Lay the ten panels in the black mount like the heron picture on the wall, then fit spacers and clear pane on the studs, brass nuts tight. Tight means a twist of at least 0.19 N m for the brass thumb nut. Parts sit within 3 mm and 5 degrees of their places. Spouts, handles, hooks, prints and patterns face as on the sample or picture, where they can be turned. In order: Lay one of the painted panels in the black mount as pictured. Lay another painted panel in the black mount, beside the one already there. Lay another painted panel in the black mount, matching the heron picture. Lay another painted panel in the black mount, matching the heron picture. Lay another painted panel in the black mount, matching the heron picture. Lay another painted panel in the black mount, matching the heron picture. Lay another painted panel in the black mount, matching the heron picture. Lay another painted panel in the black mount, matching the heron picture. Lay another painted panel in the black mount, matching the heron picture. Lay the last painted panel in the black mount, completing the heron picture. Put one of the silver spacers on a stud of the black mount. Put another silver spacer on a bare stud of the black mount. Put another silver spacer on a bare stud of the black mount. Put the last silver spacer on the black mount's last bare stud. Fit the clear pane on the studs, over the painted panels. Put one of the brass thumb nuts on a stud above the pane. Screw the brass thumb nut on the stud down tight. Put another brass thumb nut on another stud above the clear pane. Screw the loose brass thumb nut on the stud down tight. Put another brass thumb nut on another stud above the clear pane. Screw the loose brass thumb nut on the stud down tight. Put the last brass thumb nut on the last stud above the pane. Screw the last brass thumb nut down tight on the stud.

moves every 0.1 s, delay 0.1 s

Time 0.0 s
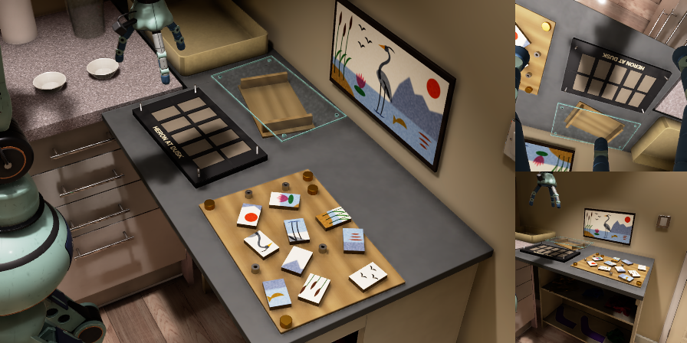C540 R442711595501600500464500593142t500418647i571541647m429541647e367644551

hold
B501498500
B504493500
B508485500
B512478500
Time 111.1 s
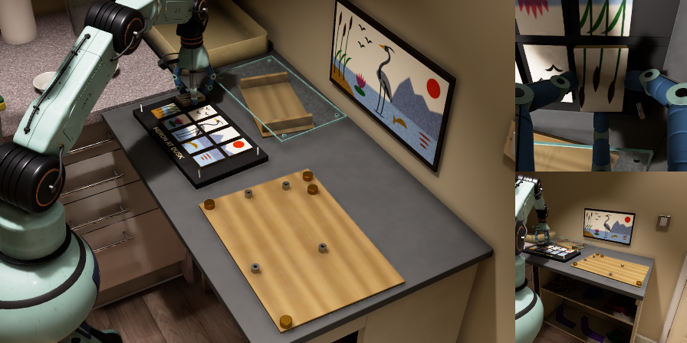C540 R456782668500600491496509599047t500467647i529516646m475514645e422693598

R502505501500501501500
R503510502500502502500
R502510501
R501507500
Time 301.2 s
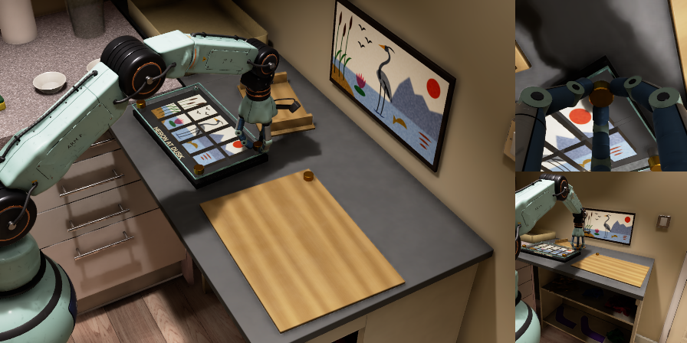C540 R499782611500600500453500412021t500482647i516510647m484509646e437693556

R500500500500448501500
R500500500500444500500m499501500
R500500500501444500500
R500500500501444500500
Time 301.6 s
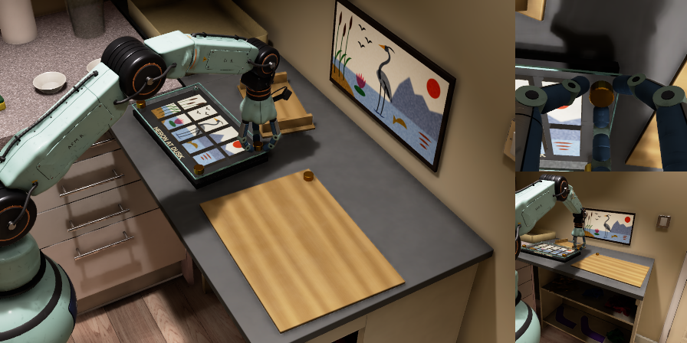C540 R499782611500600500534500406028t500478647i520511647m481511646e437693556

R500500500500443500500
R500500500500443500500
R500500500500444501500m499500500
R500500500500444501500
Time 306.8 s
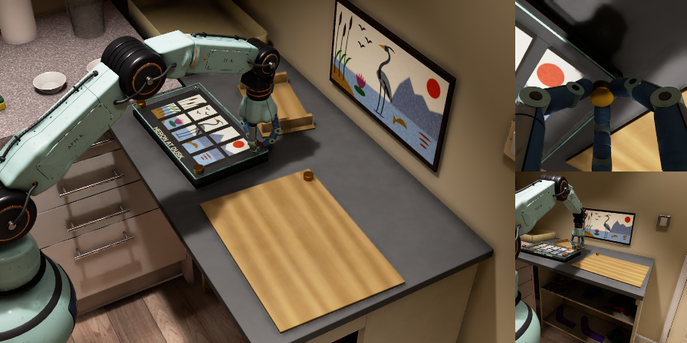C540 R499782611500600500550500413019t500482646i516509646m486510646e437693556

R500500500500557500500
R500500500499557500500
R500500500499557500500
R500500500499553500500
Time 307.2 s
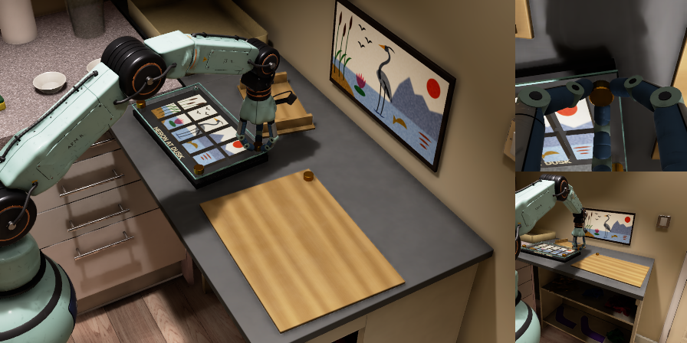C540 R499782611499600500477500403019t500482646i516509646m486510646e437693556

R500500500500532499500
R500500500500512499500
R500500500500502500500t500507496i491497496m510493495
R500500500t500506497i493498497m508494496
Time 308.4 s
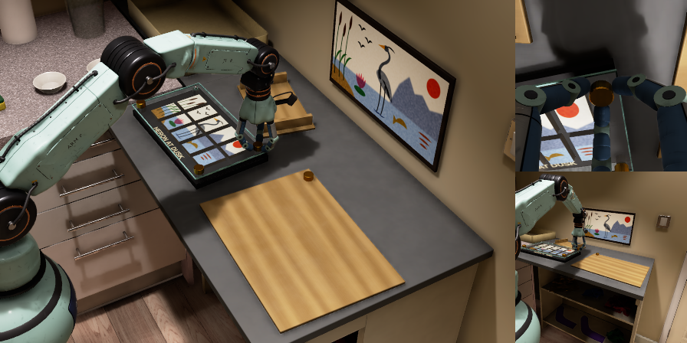C540 R499782611500600500503500400026t500479646i519510646m483511646e437693556

R500500500500444501500t500499500i500500501m498501500
R500500500501444500500i501500500
R500500500501443500500
R500500500500443500500i501501500m499500500
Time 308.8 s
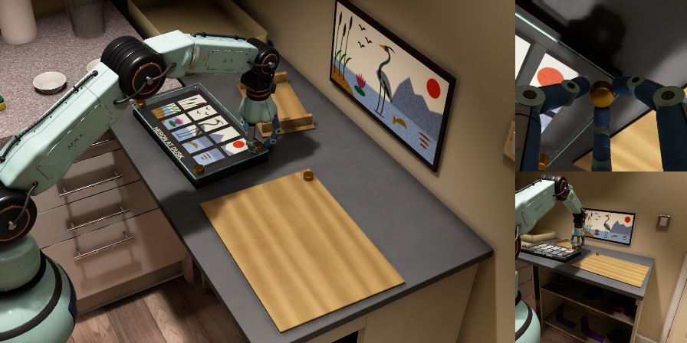C540 R499782611500600500577500436028t500478646i519510646m482512646e437693556

R500500500500444500500
R500500500500443501500
R500500500500443501500
R500500500500444500500
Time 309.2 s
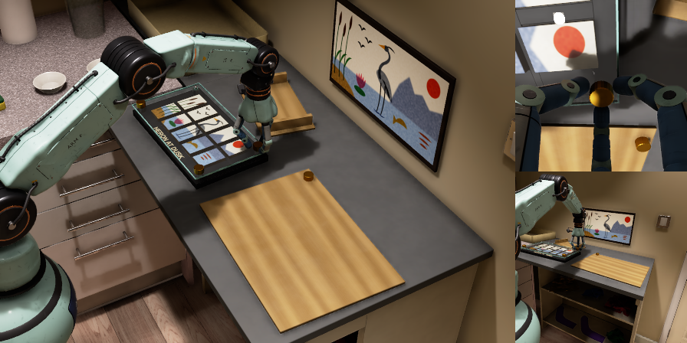C540 R499782611500600500599500516028t500478646i519511646m481512646e437693556

R500500500501444500500
R500500500501443501500
R500500500500444500500
R500500500500443500500
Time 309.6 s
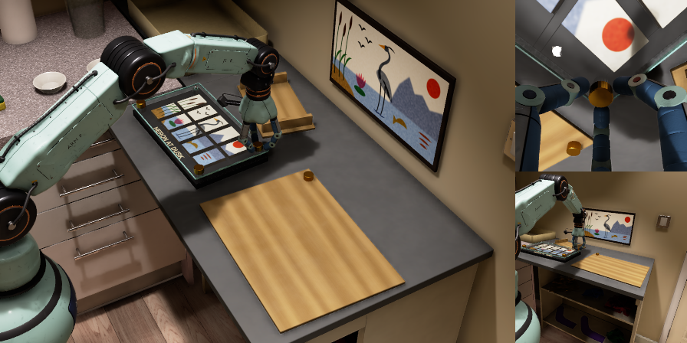C540 R499782611500600500553500585028t500478646i519511646m481512646e437693556

R500500500500444500500
R500500500500443500500
R500500500500443500500
R500500500500444500500
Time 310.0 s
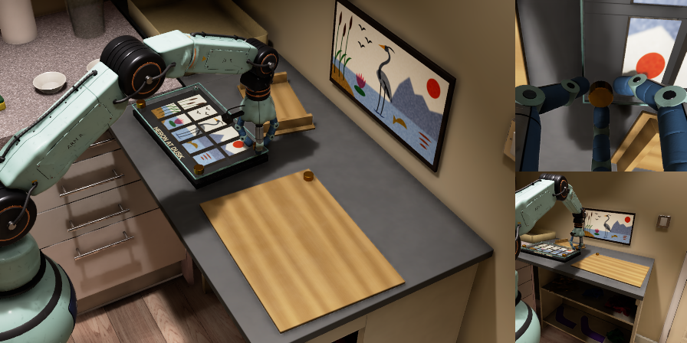C540 R499782611501600500481500598028t500478646i519511646m481512646e437693556

R500500500500444501500
R500500500500443501500
R500500500501443500500
R500500500501444500500
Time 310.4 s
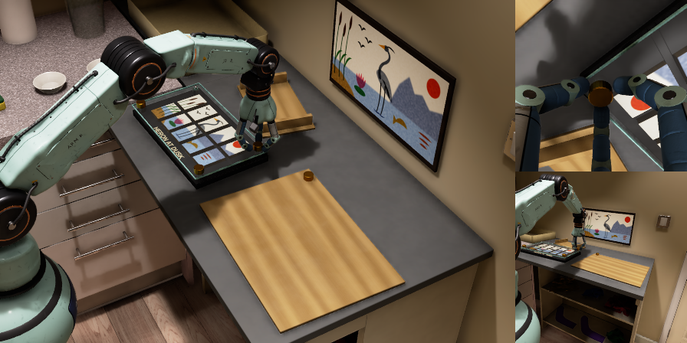C540 R499782611500600500409500541028t500478646i519511646m481512646e437693556

R500500500500444500500
R500500500500443500500
R500500500500447500500
R500500500500467500500
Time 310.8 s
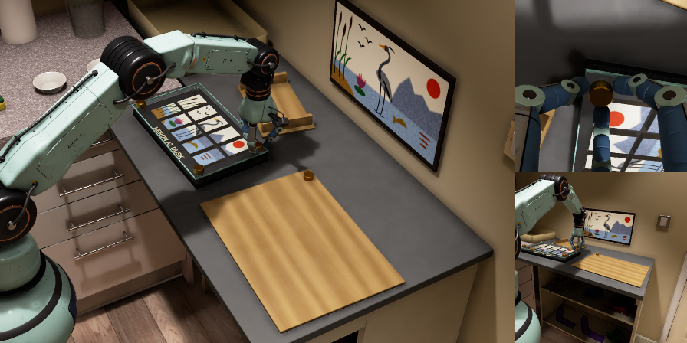C540 R499782611500600500408500461028t500478646i519511646m481512646e437693556

R500500500500488500500
hold
hold
R500500500500504500500t500504500i496498500m503497500
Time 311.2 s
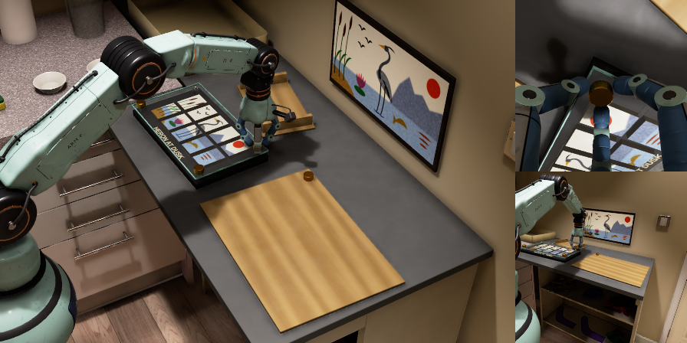C540 R499782611500600500413500451028t500478646i519511646m481512646e437693556

R500500500500510500500
R500500500500519500500i496498500m504498500
R500500500500529500500t500499500i496498500m504498500
R499500500500541500500t500501499i498499499m501499499
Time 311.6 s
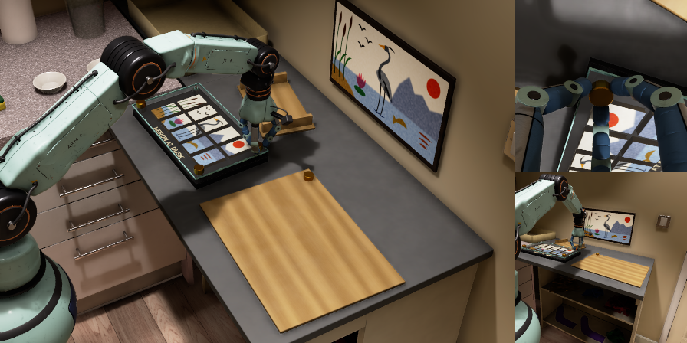C540 R499782611500600500403500477023t500480646i517509647m484510647e437693556

R499500500500551500500t500505498i493497497m505496497
R500500500500555500500t500510496i490495494m509493494
R500500500500557500500t500511496i489494494m510492494
R500500500499557500500
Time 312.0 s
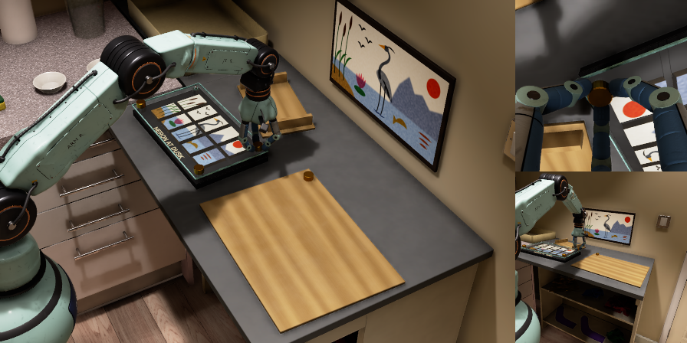C540 R499782611500600501416500554020t500481646i515508646m485509646e437693556

R500500500499557500500t500509496
R500500500499557500500
R500499500500556500500
R500500500500557499500
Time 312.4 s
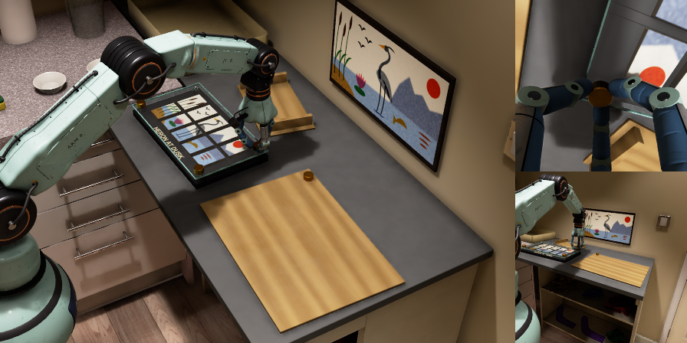C540 R499782611500600500486500599019t500482646i515509646m485509646e437693556

R499500500500556500500
R499499500500556500500
R500500500499556500500
R499500500499557500500
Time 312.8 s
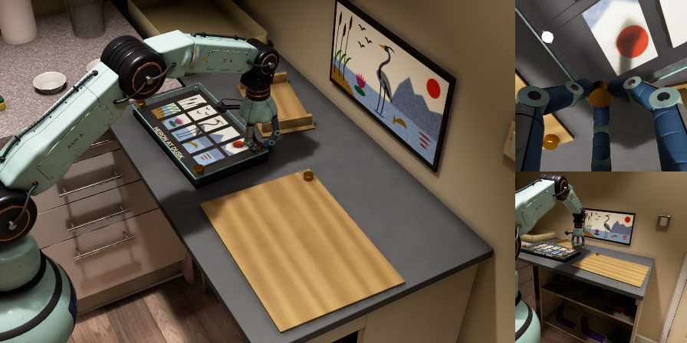C540 R499782611500600500565500576019t500482646i515509646m485509646e437693556

R499500500500557500500
R499500500500557500500i491494495m510491494
R499500500500557500500
R499500500500557500500
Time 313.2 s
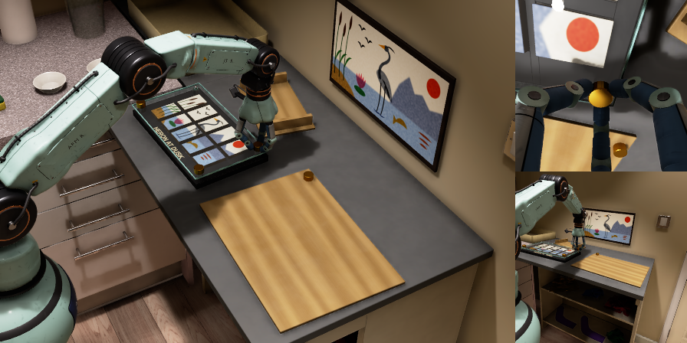C540 R499782611500600500600500501019t500482646i515509646m485509646e437694556

R499500500500557500500
R499500500499556500500
R499500500499557500500
R499500500500556500500
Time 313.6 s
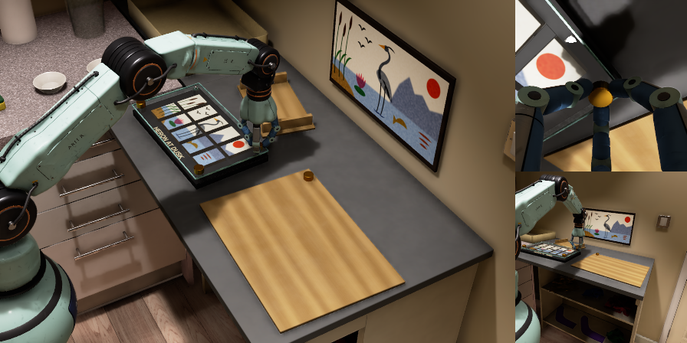C540 R499782611500600500574500433019t500482646i515509646m485509646e437694556

R499500500500556500500i490493495m509490495
R499500501499557500500
R499500501499557500500
R499500501500557499500
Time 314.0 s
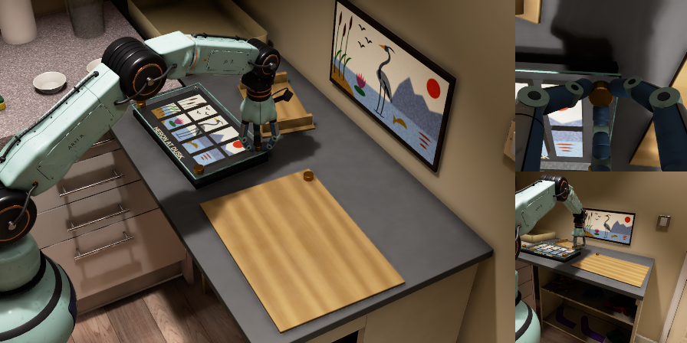C540 R499782611499600500488500401019t500482646i515509646m485509646e437694556

R499500501500553499500
R499500501500534500500
hold
hold
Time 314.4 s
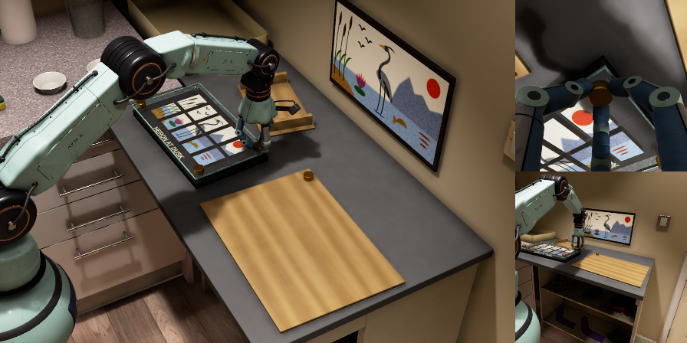C540 R499782611500600500441500419019t500482646i515508646m485508646e437693556

hold
R500500501500496500500t500505498i495497497m504495497
R500500501500490500500t500501500i499500500m501500500
R500500501500481500500t500498500i502501500m498501500
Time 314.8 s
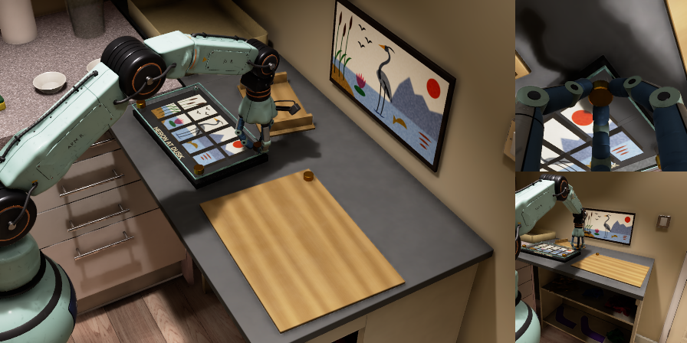C540 R499782611500600500444500417020t500481646i516509646m485509646e437693556

R500500501500470500500t500497500
R500500500500458500500
R500500500501448500500t500500499
R500500500501444501500t500501500i500499500
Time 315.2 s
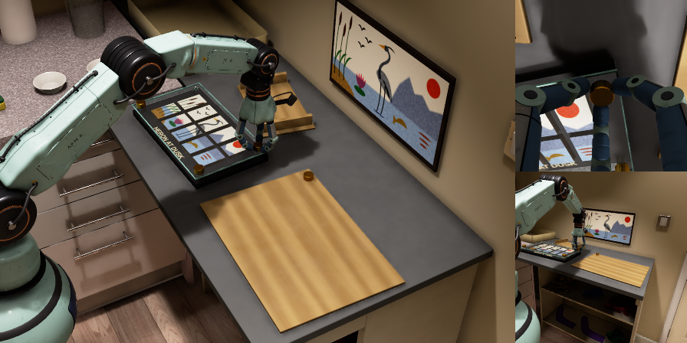C540 R499782611500600500503500400025t500479646i518510646m483509646e437693556

R500500500500444500500
R500501500500444500500
R500500500500444500500
R500500500500443501500
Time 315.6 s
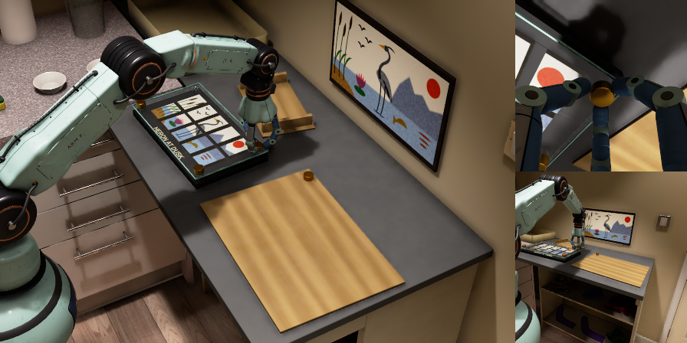C540 R499782611500600500577500436024t500480646i518510646m483509646e437693556

R500500500500443501500
R500501500501444500500
R500501500501443500500
R500500500500443500500
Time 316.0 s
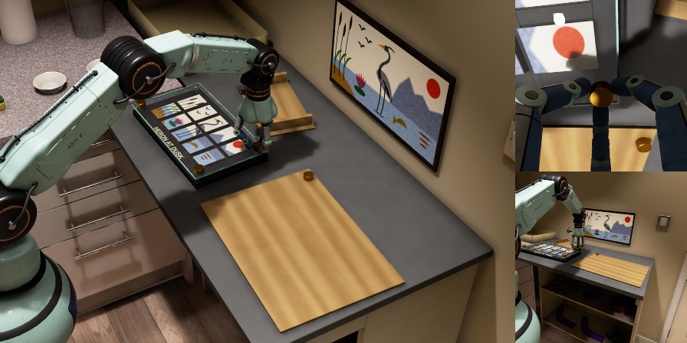C540 R499782611500600500600500505024t500480646i517510646m482509646e437693556

R500500501500444500500m501501500
R500500501500444501500i501499500
R500500500500443501500
R500500500500443500500i501500500m501500499
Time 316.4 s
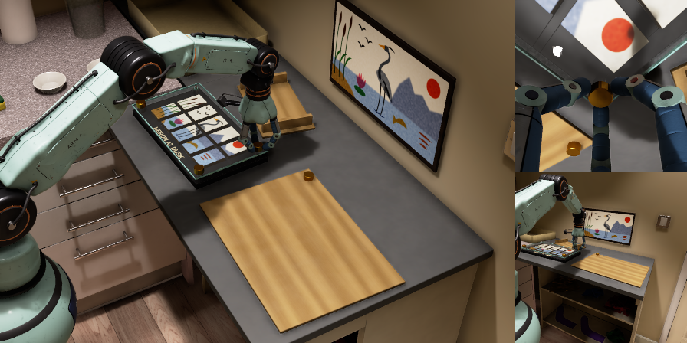C540 R499782611500600500553500585025t500480646i518509646m483510646e437693556

R500500500500443500500i500501500
R500500500500444500500
R500500500500443500500
R500500500501443500500
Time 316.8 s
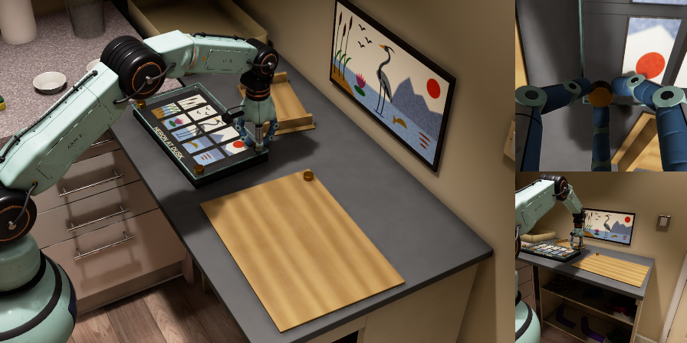C540 R499782611501600500482500598025t500480646i518510646m483510646e437693556

R500500500501444501500
R500500500500443500500
R500500500500443500500
R499500500500444500500
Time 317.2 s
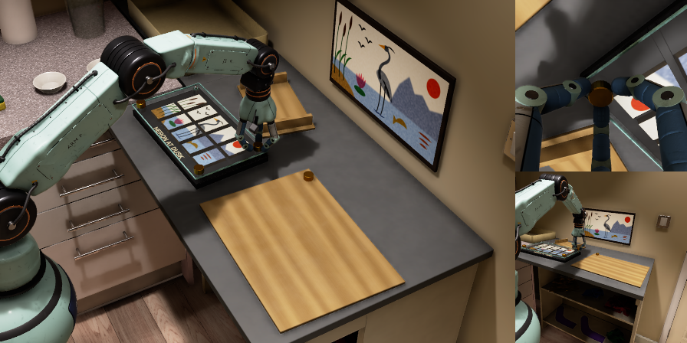C540 R499782611500600500409500541025t500480646i518510646m483510645e437693556

R500500500500443500500
R500500500500444500500
R500500500500448500500
R500500500501467500500
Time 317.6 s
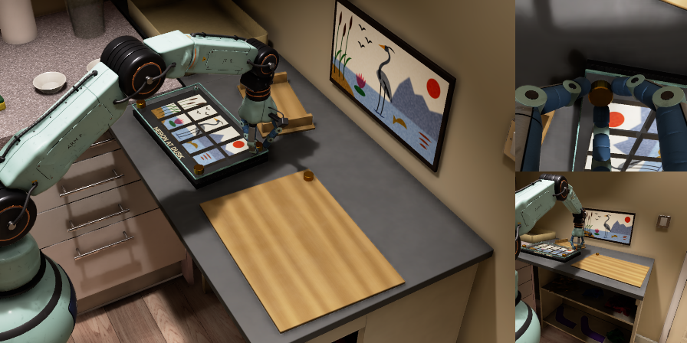C540 R499782611500600500405500470025t500480646i518510646m483510645e437693556

hold
R500500500500498500500
hold
R500500500500501500500t500504500i497498500m502499501
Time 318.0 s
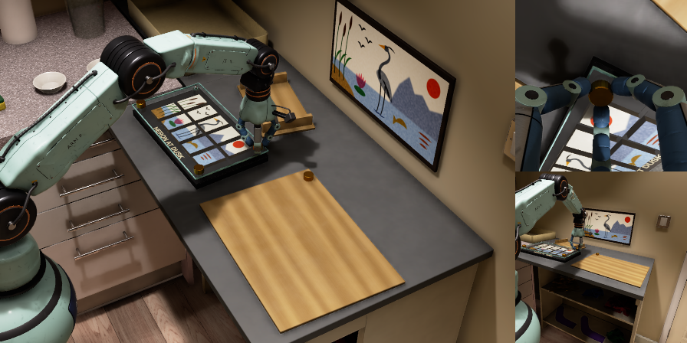C540 R499782611500600500413500451025t500480646i518510646m483510645e437693556

R500500500500504500500
R500500500500509500500t500499500i496498500m502498501
R499500500500519500500t500498500i501501500m504498500
R499501500500529500500t500505498i494497497m505497497
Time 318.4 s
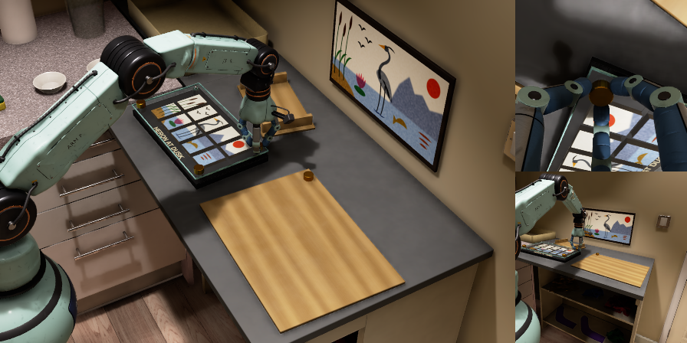C540 R499782611500600500406500465023t500479647i517509647m485509647e437693556

R500501501500542500500t500512496i488494494m510493494
R501500500499552500500t500512495
R500500500499556500500i487493494m509492495
R500500500500557500500t500512495i486492493m511491494
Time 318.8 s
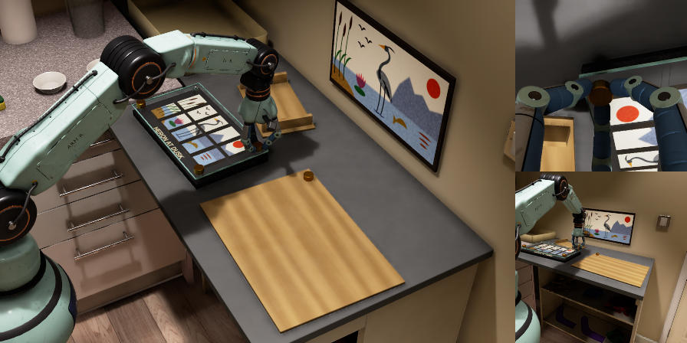C540 R499782611500600500407500536020t500482646i516509646m486509646e437693556

R499500500500557500500t500513494i485490491m513490492
R499500500500557500500t500514493i485490491
R500500500500557500500t500514494m514490491
R500500500500558500500i486490492
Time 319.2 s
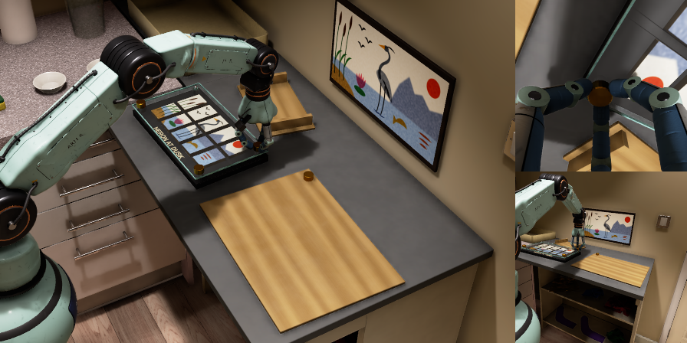C540 R499782611501600500456500590019t500482646i515509646m485509646e437693556

R499500500499557500500
R499500500500557500500
R499500500500557500500
R499500500500555500500
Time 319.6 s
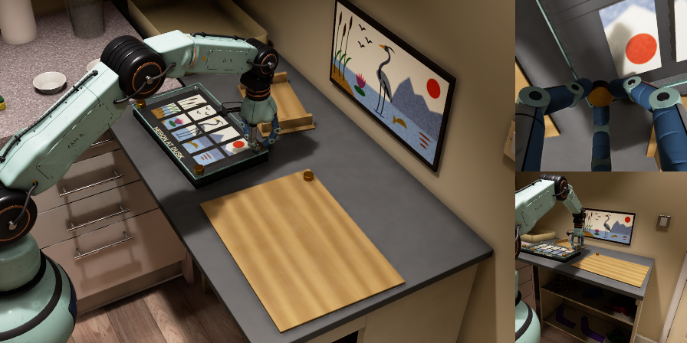C540 R499782611501600500549500587019t500482646i515509646m485509646e437693556

R499500500500544500500
R499500500500533500500
R499500500500527500500
R499500500500526500500
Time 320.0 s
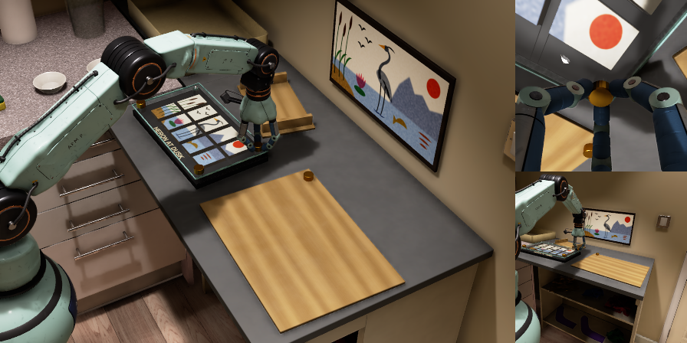C540 R499782611500600499585500552019t500482646i515509646m485509646e437693556

R499500500500526500500
R499500501500526500500
R499500501500526500500
R499500500500525500500
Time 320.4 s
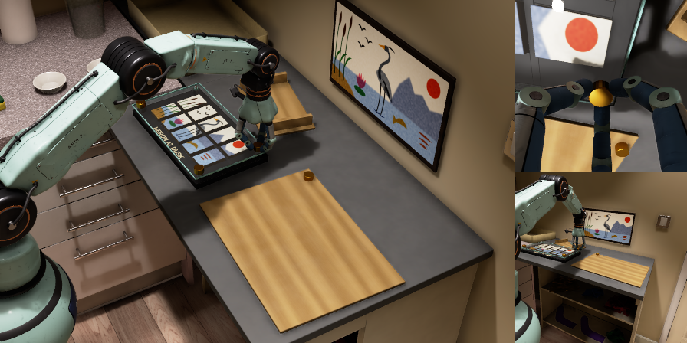C540 R499782611500600500599500510019t500482646i515509646m486510646e437694556

R499500500500519500500m514488491
R499500501500512500500
R500500500500499500500
Rm513486491
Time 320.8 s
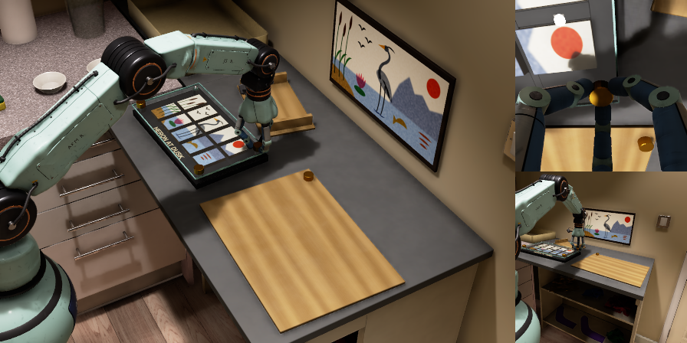C540 R499782611500600500600500492019t500482646i516507646m486511646e437693556

hold
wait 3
R499500500500501500500t500516492i482490489m515485489
R499500500500502500500i481490489
R500500500500503500500m516484488
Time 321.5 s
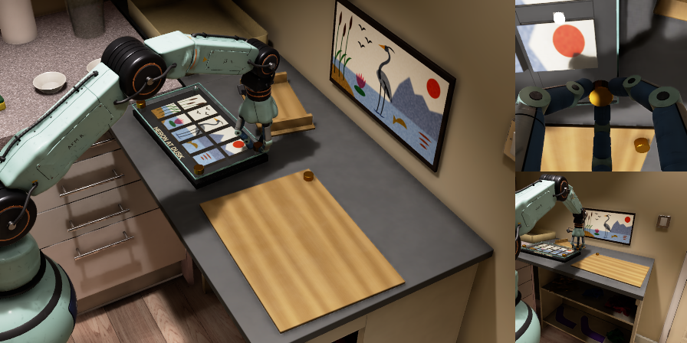C540 R499782611500600500600500496019t500482646i516508646m486510646e437693556

R500500500500505500500
R499500500500507500500
R499500500500507500500
R500500500500507500500
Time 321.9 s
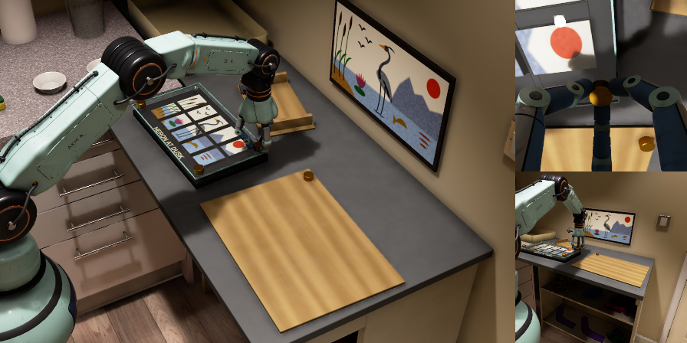C540 R499782611500600500599500489019t500482646i516508646m486509646e437693556

R500500500499508500500
R499500501499508500500
R499500501500508500500i480490489m515483489
R499500500500507500500
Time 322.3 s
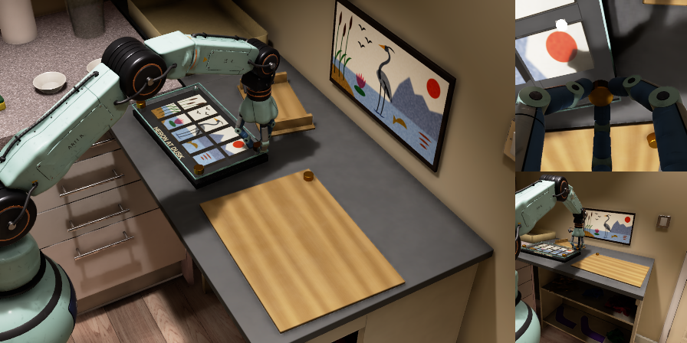C540 R499782611500600500597500477019t500482646i516507646m486510646e437694556

R499500500500505500500
R499500500500504500500
R499500500500503500500i480491489m514481488
R499500500500503500500
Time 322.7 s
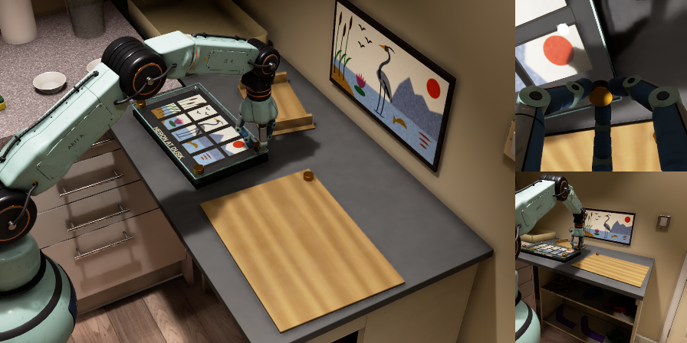C540 R499782611500600500596500471019t500482646i516507646m487510646e437693556

R499500500500503500500
R499500500500503500500
R499500500500505500500
R499500500500507500500
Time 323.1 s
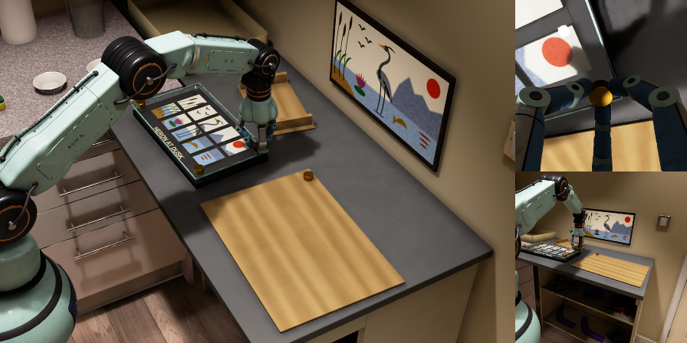C540 R499782611500600500595500467019t500482646i516508646m486510646e437693556

R499500500499507500500i480492489m513480488
R499500500499507500500
R500500500500508500500
R500500500500508500500i479492489m517487489
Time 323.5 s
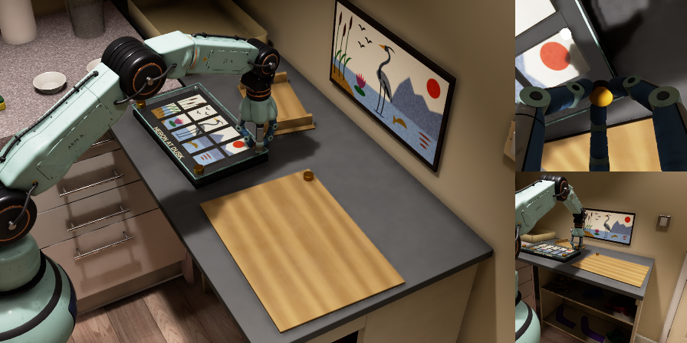C540 R499782611500600499590500457019t500483646i516507646m484505646e437694556

R500500500500508500500
R500500500500508500500t500516492m518488489
R500500500500507500500
R500500500500507500500
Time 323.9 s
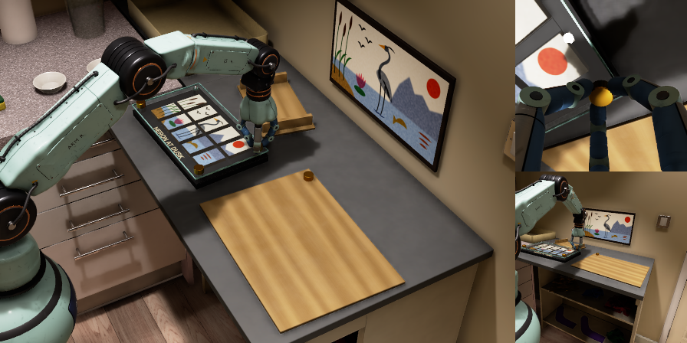C540 R499782611500600500585500448019t500483646i516507646m484505646e437694556

R500500500500508500500
R500500500500508500500i478494488m517487488
hold
hold
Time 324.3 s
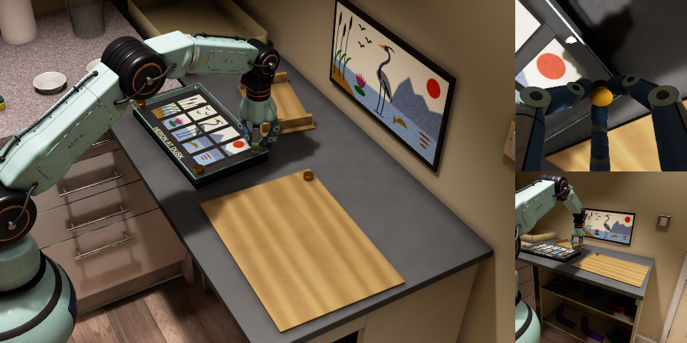C540 R499782611500600500579500439019t500483646i517506646m485507646e437693556

R500500500500503500500
R500500500500506500500i477496489m517487489
R500500500500508500500
R500500500500508500500
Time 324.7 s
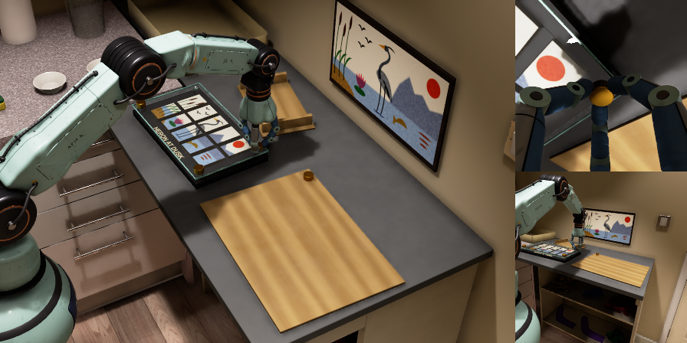C540 R499782611500600500576500434019t500483646i517506646m485507646e437693556

R500500500500507500500
R501500500500507500500
R501500500500508500500i476497488m517486488
R501500500500508500500
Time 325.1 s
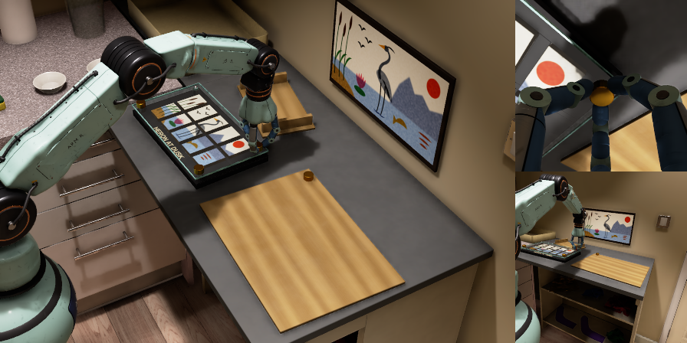C540 R499782611500600500569500428019t500483646i517506646m485508646e437693556

R501500500500505500500
R501500500500503500500
R501500500500503500500
R501500500500503500500i475498488
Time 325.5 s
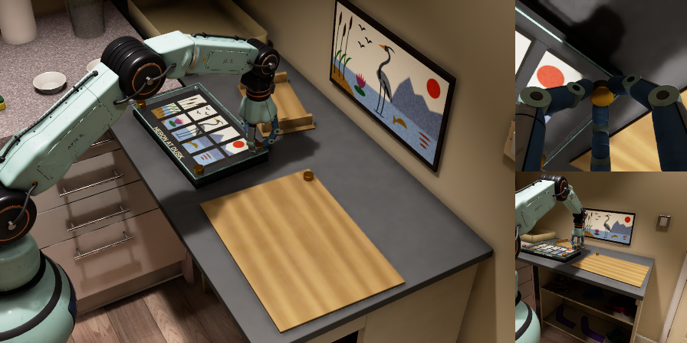C540 R499782611500600500564500423019t500483646i517506646m485508646e437693556

R501500500500503500500
R501500500500503500500
hold
hold
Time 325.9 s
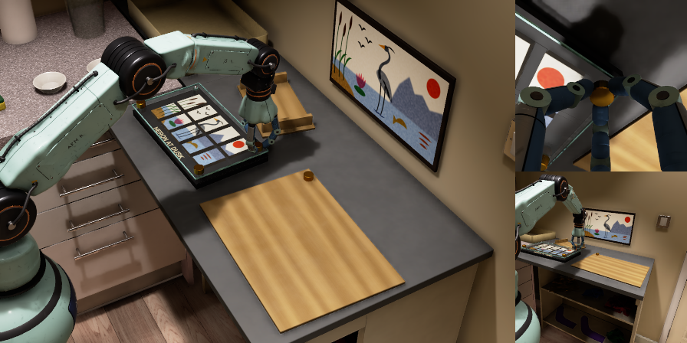C540 R499782611499600500561500421019t500483646i516507646m485508646e437694556

R501500500500503500500m518487488
R500500500500506500500
R500500500500506500500
R501500500500506500500
